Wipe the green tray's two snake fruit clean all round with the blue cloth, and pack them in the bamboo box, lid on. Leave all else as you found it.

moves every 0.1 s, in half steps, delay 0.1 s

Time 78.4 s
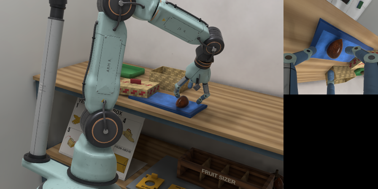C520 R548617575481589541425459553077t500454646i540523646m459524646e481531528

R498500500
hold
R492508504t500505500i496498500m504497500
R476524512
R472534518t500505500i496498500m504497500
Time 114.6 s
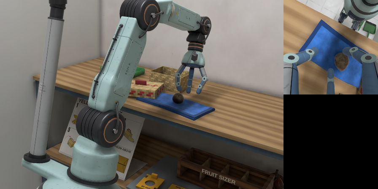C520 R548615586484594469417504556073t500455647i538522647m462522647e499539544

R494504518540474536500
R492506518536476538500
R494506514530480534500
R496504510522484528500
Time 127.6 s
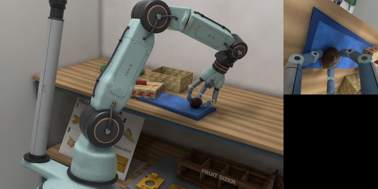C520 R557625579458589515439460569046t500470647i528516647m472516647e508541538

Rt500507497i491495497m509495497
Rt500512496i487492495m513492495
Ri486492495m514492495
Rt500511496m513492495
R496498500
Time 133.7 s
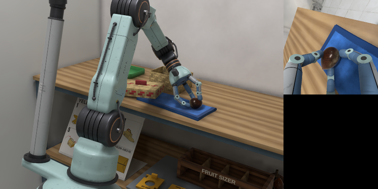C520 R554625578556565448449576540043t500472646i526515646m474515646e491537544

R504506494492494478500
R502502496496496488500
Rt500511496i486493495m513492495
hold
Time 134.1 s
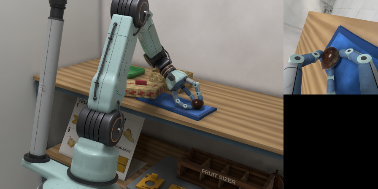C520 R555626577564556447456583536043t500472646i526515646m474515646e491538545

hold
Rt500509497i489493496m511494496
Rt500498499i499499499m501499499
Rt500486500i510505500m490506500
Rt500482500i513508500m486508500
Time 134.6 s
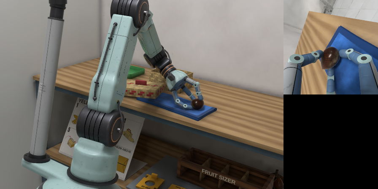C520 R555626577564556447456583536047t500469646i528516646m472516646e491538545

Rt500484501i514508501m486508501
R500502500t500492500i508505500m491505500
Rt500498500i505503500m494504500
hold
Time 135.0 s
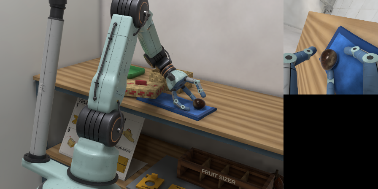C520 R555626577564556447456583536073t500454646i538521646m462521646e491538545

R494488506504500504500i504503500m495504500
R484464514510500514500i504503501m495505501
R486458512520502528500i502502501m496504501
R500472502526504540500i499500500m501500500
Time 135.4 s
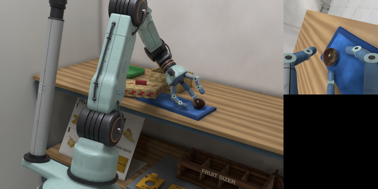C520 R553620579556567452448574542080t500454646i542524647m457525647e489535540

R514484496532506550500i498499500m502498500
R518490494534504552500m503498500
R520492492532504552500
R520492490532504552500m501499500
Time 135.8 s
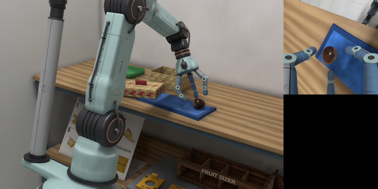C520 R555618578523592469428537558077t500454646i540523647m460524647e488533534

R520494492532504552500
R520496492532504552500
R522496492534504552500
R520498490534504552500
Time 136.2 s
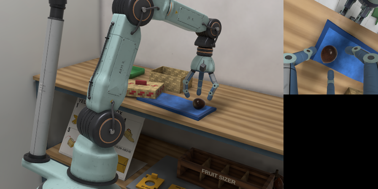C520 R559617577483598493424491564077t500454646i540523647m460523647e497536537

R516498492528504546500
R514498494522502536500
R508500496514502524500
hold
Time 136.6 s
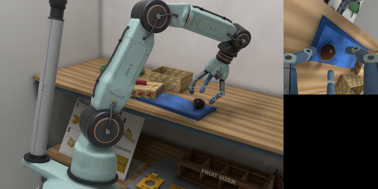C520 R561617576457590510432460562077t500454646i540523647m460523647e509541538

hold
R500500500
hold
R500510502t500505500i496497500m504498500
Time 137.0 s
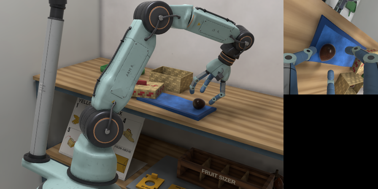C520 R561617576456589510432460562077t500454646i540523647m460523647e510541538

R500528504500504500500
R498536506t500505500i496497500m504497500
R492534504500502500500t500505500i495498500m504497500
R490522504500502500500t500505500i495498500m504497500
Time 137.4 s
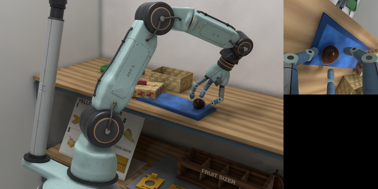C520 R560623577456589511434460563066t500460646i536520647m464521647e510542539

R494510502t500505500i495498500m505498500
Rt500505500i495497500m505498500
Rt500505500i495497500m505498500
Rt500505500i495497500m505497500
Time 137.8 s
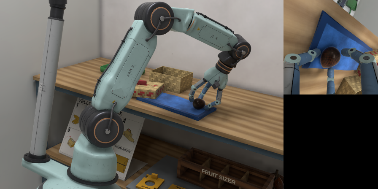C520 R559625577456589511434460564054t500466646i530518647m469518647e510542539

Rt500505500i495497500m505497500
Rt500505500i495497500m505497500
Rt500502500i497498499m503498499
Rt500506498i492495497m508495497
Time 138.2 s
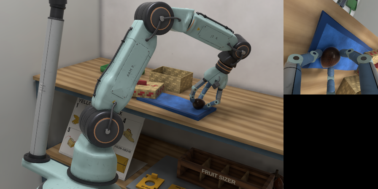C520 R559625577456589511434460564048t500469647i527516647m472517647e510542539

Rt500510496i487492494m513492494
Rt500511496i486491494m514492495
Rm512492495
Ri488492495
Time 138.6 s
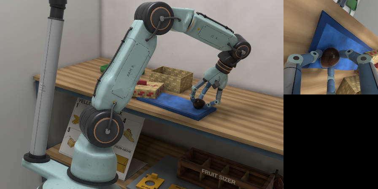C520 R559625577456589511434460564043t500470646i525515646m475515646e510542539

Rm510493496
R490490502502500498500t500511496i489492495
R474474508506500496500
R454472516518504488500i490491496
